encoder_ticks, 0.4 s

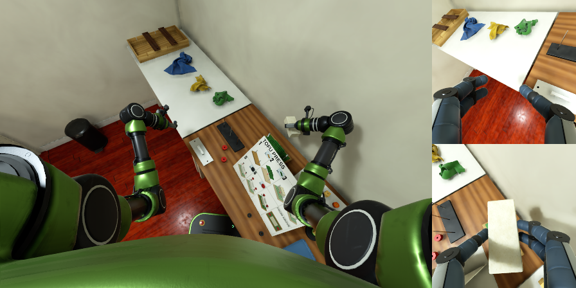R joints 27 17 93 53 -104 59, 622 -347 259, 54 9 -84, 15 -99 -1, 43, tips 0 -31 145, 12 29 146, -12 29 146. L joints 22 8 106 42 -106 36, 599 305 266, 70 -5 -71, -41 -85 -34, 53, tips 0 35 145, 12 -35 146, -12 -35 146. Torso joints 829. Base. Camera 99 6 956, 47 5 -88, 10 -99 0
2352,2241,3110,2648,860,2720,43,0,-31,145,12,29,146,-12,29,146,2296,2140,3254,2524,843,2459,53,0,35,145,12,-35,146,-12,-35,146,829,0,0,2048

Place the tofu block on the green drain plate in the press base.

2357,2290,2895,2617,807,2456,28,0,-23,143,12,23,144,-12,23,144,2205,2115,3243,2354,841,2306,45,0,29,145,12,-30,146,-12,-30,146,829,0,0,2048
